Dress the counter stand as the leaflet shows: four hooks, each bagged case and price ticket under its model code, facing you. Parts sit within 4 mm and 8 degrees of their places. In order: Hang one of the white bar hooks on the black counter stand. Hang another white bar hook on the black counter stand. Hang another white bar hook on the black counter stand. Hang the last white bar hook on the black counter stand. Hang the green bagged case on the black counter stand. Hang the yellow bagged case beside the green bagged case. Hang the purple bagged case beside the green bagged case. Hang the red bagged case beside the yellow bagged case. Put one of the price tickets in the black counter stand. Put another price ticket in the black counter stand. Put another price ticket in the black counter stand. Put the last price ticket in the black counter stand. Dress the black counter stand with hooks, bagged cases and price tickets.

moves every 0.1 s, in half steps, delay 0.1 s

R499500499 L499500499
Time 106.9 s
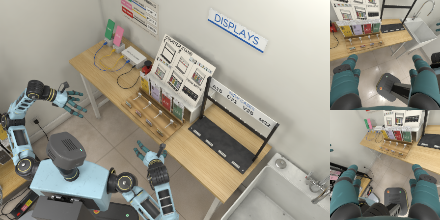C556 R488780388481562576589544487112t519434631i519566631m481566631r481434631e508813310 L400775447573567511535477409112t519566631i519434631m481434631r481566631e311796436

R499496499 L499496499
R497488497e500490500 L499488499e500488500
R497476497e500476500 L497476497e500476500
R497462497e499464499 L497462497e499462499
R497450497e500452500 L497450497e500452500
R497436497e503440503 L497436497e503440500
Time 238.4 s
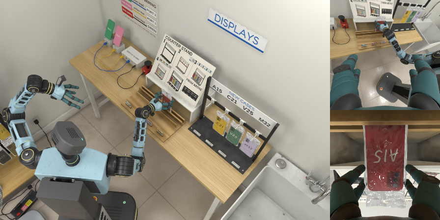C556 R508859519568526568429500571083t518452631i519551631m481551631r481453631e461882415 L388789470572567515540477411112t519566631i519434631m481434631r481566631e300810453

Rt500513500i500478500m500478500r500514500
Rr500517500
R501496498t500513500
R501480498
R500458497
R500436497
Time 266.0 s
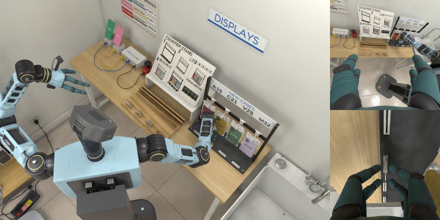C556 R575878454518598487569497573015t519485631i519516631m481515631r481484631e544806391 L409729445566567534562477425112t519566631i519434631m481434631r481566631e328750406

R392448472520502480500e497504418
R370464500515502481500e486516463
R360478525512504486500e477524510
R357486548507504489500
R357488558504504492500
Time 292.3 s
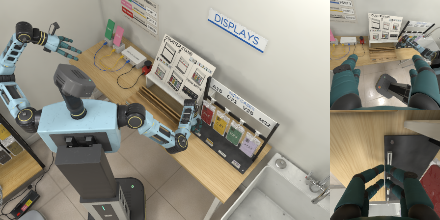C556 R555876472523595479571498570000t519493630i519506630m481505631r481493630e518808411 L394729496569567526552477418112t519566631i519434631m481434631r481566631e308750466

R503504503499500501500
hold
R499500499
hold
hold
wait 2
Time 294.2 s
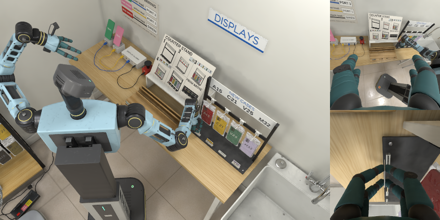C556 R556878473522595478571500571000t519493630i519506630m481505631r481493630e518808414 L394729495569567526552477418112t519566631i519434631m481434631r481566631e308750466

R506514506
R500516500
R499514499
R496510501
R492506503t500510496m500483491r500519490
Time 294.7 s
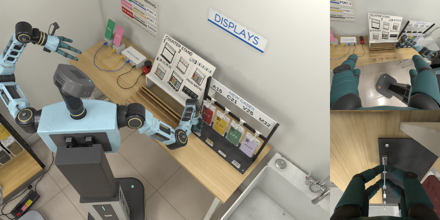C556 R557880475522595478570500572000t519493630i519506630m481505631r481493630e518809417 L394729495569567526552477418112t519566631i519434631m481434631r481566631e308750466

R494502503503500503500
R497502500506500506500
R501502496508500508500
R501502493511500511500
R501502493513500510500
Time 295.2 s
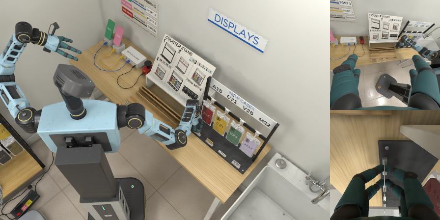C556 R557882475519596481570500572000t519493630i519506630m481505631r481493630e518809417 L394729495569567526552477418112t519566631i519434631m481434631r481566631e308750466

R503502494511500508500
R501502496
R501502496
R500502494501500501500
hold
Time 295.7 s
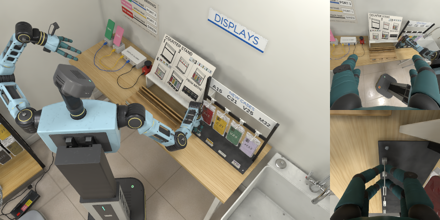C556 R558882474515598487570499572000t519493630i519506630m481505631r481493630e518809414 L394729495569567526552477418112t519566631i519434631m481434631r481566631e308750466

hold
hold
R499502499
R499506499t500508496i500487493m500487493r500514492
R499506499t500503499i500495498m500495498r500505498
R499504499t500499500i500501500m500501500r500499500
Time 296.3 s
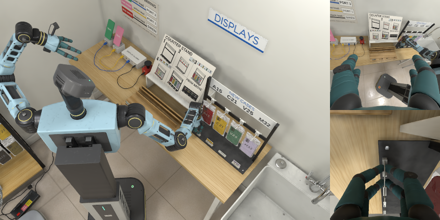C556 R558883474514598487570499571000t519493630i519506630m481505631r481493630e517809414 L394729495569567526552477418112t519566631i519434631m481434631r481566631e308750466

Rt500497500i500503500m500503500r500497500
Rt500495500i500505500m500505500r500495500
Rt500492500i500508500m500509500r500492500
Rt500494500r500495500
Rt500497500m500505500
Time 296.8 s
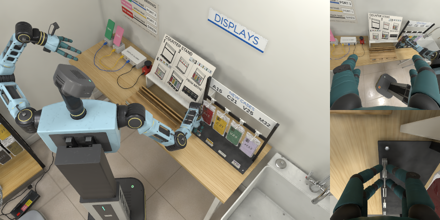C556 R558884474514598487570499572007t519487631i519511631m481511631r481487631e517810415 L394729495569567526552477418112t519566631i519434631m481434631r481566631e308750466

R497494497
R497478497
R496458496
R484442484506500494500
R467436470511500489500
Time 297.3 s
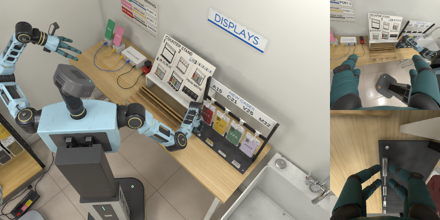C556 R558881474514598487570499572015t519484631i519516631m481516631r481485631e518809414 L394729495569567526552477418112t519566631i519434631m481434631r481566631e308750466

R435440455517500480500
R405446451520500477500e459494385
R380458468517502477500
R366470490514504480500
R360482516508504486500
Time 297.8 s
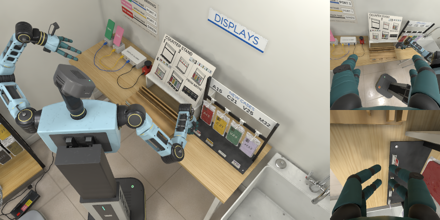C556 R545870468526596497568483571015t519484631i519516631m481516631r481485631e512808395 L394729495569567526552477418112t519566631i519434631m481434631r481566631e308750466

R359488531506504492500
R360490544503502494500
R363490550
R367492557497502500500
R370492562
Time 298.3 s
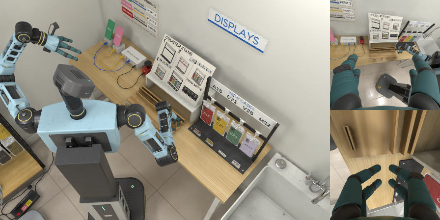C556 R517867474534594501568475569015t519484631i519516631m481516631r481485631e506814397 L393729496569567526552477418112t519566631i519434631m481434631r481566631e308750467

R376494571496500504500
R378496576494500506500
R383498581493500510500
R384498582492500511500
R386500584492500511500
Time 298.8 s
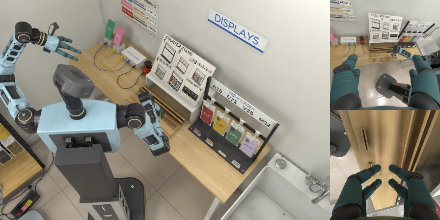C556 R492866488532595497569479569015t519484631i519516631m481516631r481485631e496824417 L393729495569567526552477418112t519566631i519434631m481434631r481566631e308750466

R384498585492500511500
R386498586492500511500
R386498586492498511500
R386500586493498510500
R387500585493498510500
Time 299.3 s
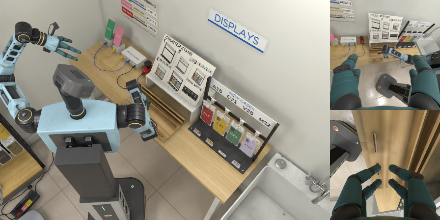C556 R469867506525596490571489570015t519484631i519516631m481516631r481485631e480825440 L393729495569567526553477418112t519566631i519434631m481434631r481566631e308750466

R387500585493500510500
R390504582493500513500
R408522569494500511500
R429540554497500508500
R459544530
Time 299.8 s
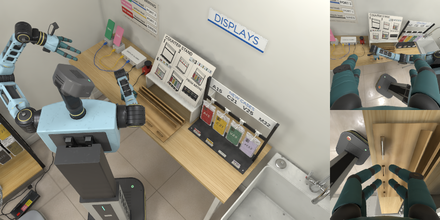C556 R446868524520597483571498570015t519484631i519516631m481516631r481485631e463816461 L393729495569567526553477418112t519566631i519434631m481434631r481566631e308750466

R480536511501500504500
R496522501
hold
hold
hold
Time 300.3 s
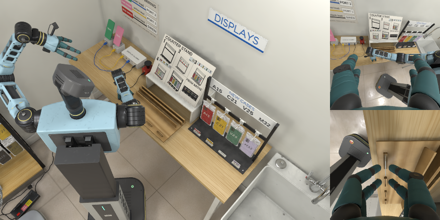C556 R441874528517597483571500571015t519484631i519516631m481516631r481485631e458811466 L393729495569567526552477418112t519566631i519434631m481434631r481566631e308750466

hold
hold
hold
R503498497
R506500497
hold
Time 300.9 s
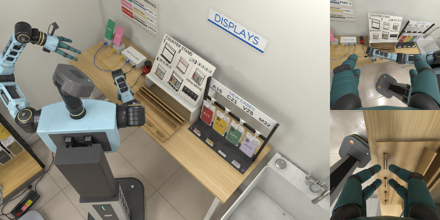C556 R441875528517597483571500570015t519484631i519516631m481516631r481485631e458811466 L393729495569567526552477418112t519566631i519434631m481434631r481566631e308750466

hold
hold
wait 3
R500514497
R500528497
R500542497
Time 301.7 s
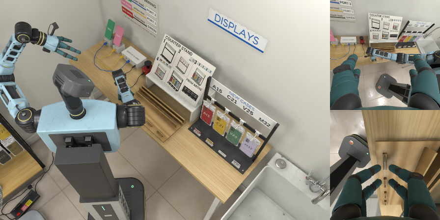C556 R441876528517597483571500570015t519484631i519516631m481516631r481485631e459811466 L393729495569567526552477418112t519566631i519434631m481434631r481566631e308750466

R501544499
R501532499
hold
hold
Rt500504500i500495500m500495500r500504500
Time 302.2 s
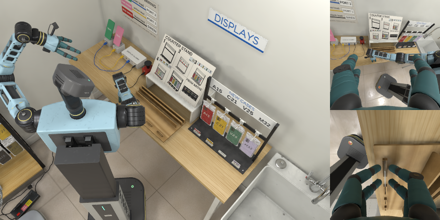C556 R441883528517597483571500570015t519484631i519516631m481516631r481485631e457809468 L393729495569567526552477418112t519566631i519434631m481434631r481566631e308750466

hold
Rt500504500m500495500
Rt500504500i500495500m500495500r500504500
Rt500504500i500495500m500495500r500504500
Rt500504500i500495500m500495500r500504500
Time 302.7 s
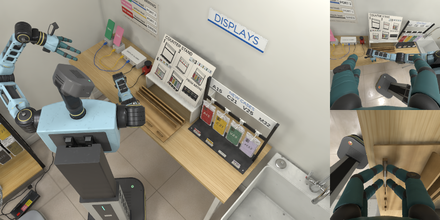C556 R441883528517597483571500570004t519490631i519510631m481510631r481489631e457809468 L393729495569567526552477418112t519566631i519434631m481434631r481566631e308750466

Rt500504500i500495500m500495500r500504500
Rt500499500i500499500m500499500r500499500
Rt500504498i500492496m500492496r500507497
Rt500509495i500485492m500486492r500514493
R503496497t500513494i500482490m500482490r500519490
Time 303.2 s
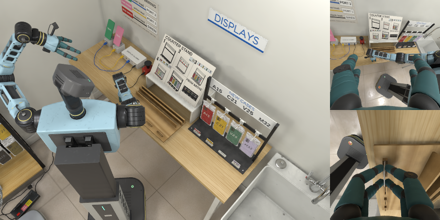C556 R441883528517597483571500570000t519492631i519506631m481506631r481491631e457809468 L393729495569567526552477418112t519566631i519434631m481434631r481566631e308750466

R503476497t500512494
R504452496t500511495
R511424489
R525410477501500499500e535530473
R555424453504500496500
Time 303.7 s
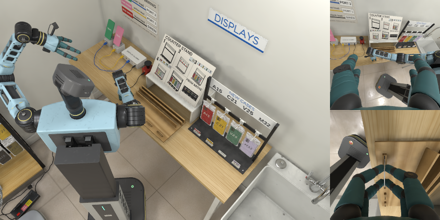C556 R442875527517597483571500571000t519493630i519506630m481505630r481492630e459811466 L393729495569567526552477418112t519566631i519434631m481434631r481566631e308750466

R585448432506500492500
R607474415507500490500
R617488408507500490500
R620496405508500489500
R619498404507502487500
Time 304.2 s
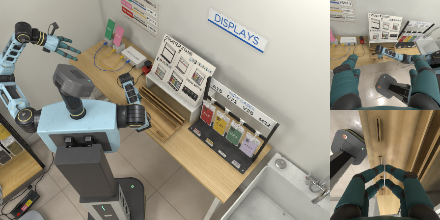C556 R462866512522597490571491570000t519493630i519506630m481505630r481493630e476824446 L393729495570567526552477418112t519566631i519434631m481434631r481566631e308750466

R617498405507502487500
R619498407507500487500
R619498407508500489500
R619500407508500489500
R619500407507500490500e578470388
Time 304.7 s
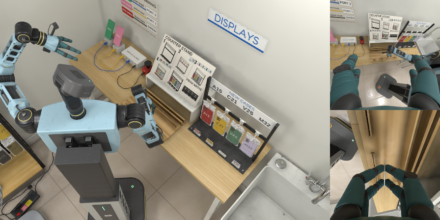C556 R483866495528596496570482569000t519493630i519506630m481505630r481493630e490826428 L393729495570567525552477418112t519566631i519434631m481434631r481566631e308750466

R619500409504500490500e573458390
R620498411504500490500e565450392
R622498412503500492500
R622500415501500493500
R623500416501500493500
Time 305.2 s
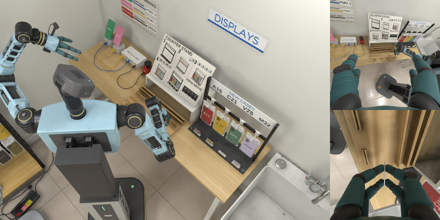C556 R508866477534594499569476568000t519493630i519506630m481505630r481493630e504818404 L393729495569567526552477418112t519566631i519434631m481434631r481566631e308750466

R624500418499502493500
R624500418497502494500
R626500419494502497500
R626502422493500499500
R629502425492500497500
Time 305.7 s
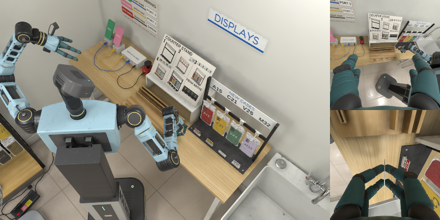C556 R535867459535593497569476568000t519493630i519506630m481505630r481493630e508805385 L393729495569567526552477418112t519566631i519434631m481434631r481566631e308750466

R629502425490502499500
R630502426489502500500e504484487
R629504428489502500500e507490496
R629504428489502500500
R629504428487502501500
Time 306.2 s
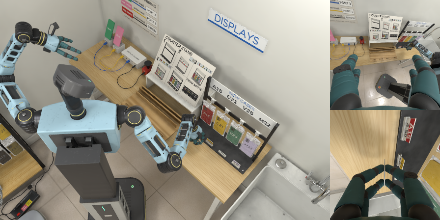C556 R559867446535593491569481569000t519493630i519506630m481505630r481493630e509801382 L393729495569567526552477418112t519566631i519434631m481434631r481566631e308750467

R630506429487502501500
R627510435487502504500
R616528457484500507500
R599542483482500513500
R572544504483500511500
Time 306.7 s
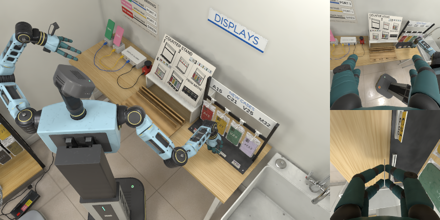C556 R585871433531593482571490570000t519493630i519506630m481505630r481493630e516798387 L394729495569567526552477418112t519566631i519434631m481434631r481566631e308750467

R547534513486500508500
R523520511492500506500
R510512507494500503500
hold
hold
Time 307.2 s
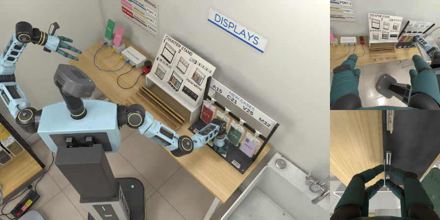C556 R593877435525593475571500570000t519493630i519506630m481505630r481493630e524798402 L394729496569567526552477418112t519566631i519434631m481434631r481566631e308750466

hold
hold
hold
hold
R496498499
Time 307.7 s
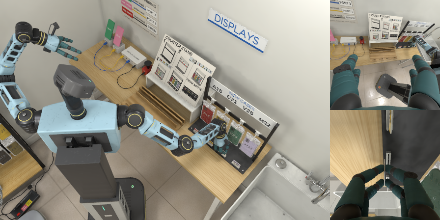C556 R593877435525593474571500570000t519493630i519506630m481505630r481493630e524798403 L394729495569567526552477418112t519566631i519434631m481434631r481566631e308750466

R493498499
hold
hold
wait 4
R503500503
R506502506500498500500
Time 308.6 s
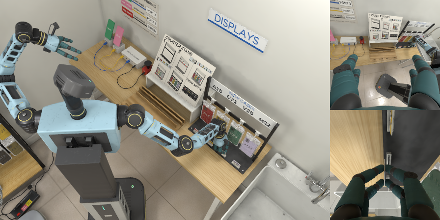C556 R592877435525593474571500570000t519493630i519506630m481505630r481493630e524799403 L394729495569567526552477418112t519566631i519434631m481434631r481566631e308750466

R510504510
R510504510500496500500
R506508508
R503512503
R500514500
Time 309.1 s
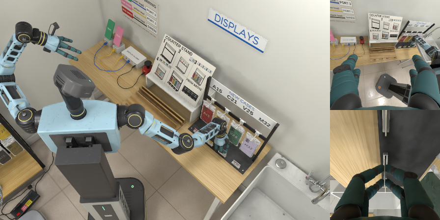C556 R594878437525593475570500571000t519493630i519506630m481505630r481493630e525799406 L394729495569567526552477418112t519566631i519434631m481434631r481566631e308750466

R499514499
R493510501
R490506504
R492502503503500503500
R497502500506500506500
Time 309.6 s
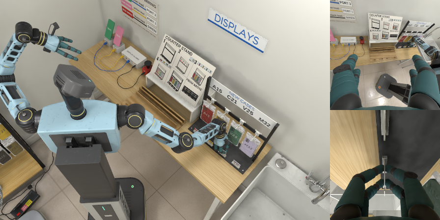C556 R594881438526593475570500572000t519493630i519506630m481505630r481493630e525800408 L394729495569567526552477418112t519566631i519434631m481434631r481566631e308750466

R501502496510500510500
R501502496511500511500
R501502496511500511500
R501502496510500510500
R501502496507500507500
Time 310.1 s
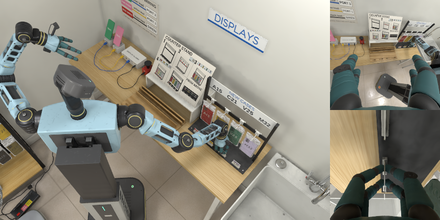C556 R594882438520596480570500572000t519493630i519506630m481505630r481493630e525800408 L394729495569567526552477418112t519566631i519434631m481434631r481566631e308750466

R500502494
hold
R499500496
hold
hold
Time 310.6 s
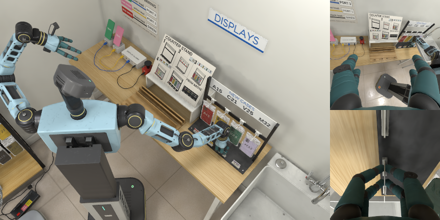C556 R595883437517597483570500572000t519493630i519506630m481505630r481493630e525800409 L394729495569567526552477418112t519566631i519434631m481434631r481566631e308750466

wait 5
R499502496
R499506496t500508496i500487493m500487493r500514493
Rt500503499i500495498m500496498r500505498
R499504499t500499500i500501500m500501500r500499500
Rt500497500i500503500m500503500r500497500
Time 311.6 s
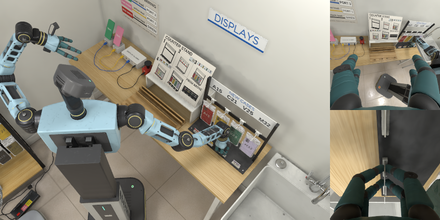C556 R595884437517597483570500572000t519493630i519506631m481506631r481492630e525800410 L394729495569567526552477418112t519566631i519434631m481434631r481566631e308750466

Rt500495500i500505500m500505500r500495500
Rt500492500i500508500m500509500r500493500
Rt500495500m500507500r500495500
Rt500497501
R497494497r500499501
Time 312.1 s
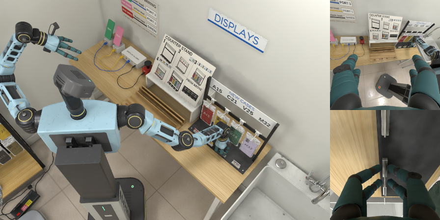C556 R595884437517597483570500572012t519485630i519514631m481514631r481486630e525800410 L394729495569567526552477418112t519566631i519434631m481434631r481566631e308750466

R497478497
R496460496501500499500
R486446489506500494500
R469438475510500490500t500494500i500506500m500506500r500494500
R441438460516494484500t500482500i500517500m500518500r500482500
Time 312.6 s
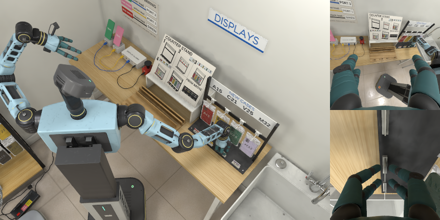C556 R594879437518597483570499572015t519485631i519516631m481515631r481485631e525799406 L394729495569567526552477418112t519566631i519434631m481434631r481566631e308750466

R414440453518486479500e407510356
R395446466514476477500i500512500e383528374
R387452486508468477500e377538405
R384458506501462479500t500499500e384536435
R384464517497458480500e387532452
